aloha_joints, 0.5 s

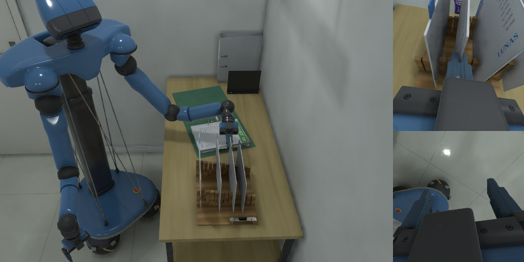R joints 31 14 90 0 -104 -31, 459 -443 713, 0 0 -100, 0 -100 0, 94. L joints 32 34 79 63 -90 -66, 679 353 955, 62 -66 -42, -73 -68 -2, 2. Torso joints 576. Base. Camera 1364 -660 2155, -50 55 -67, 74 67 1
[0.554, 0.594, 1.373, 1.099, -1.564, -1.152, 0.03, 0.540, 0.248, 1.562, 0.000, -1.811, -0.540, 1.00, 0.576, 0.000, 0.000, 0.000]

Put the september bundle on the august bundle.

[0.562, 0.607, 1.423, 1.109, -1.593, -1.096, 0.00, 0.541, 0.247, 1.564, 0.000, -1.811, -0.541, 1.00, 0.576, 0.000, 0.000, 0.000]
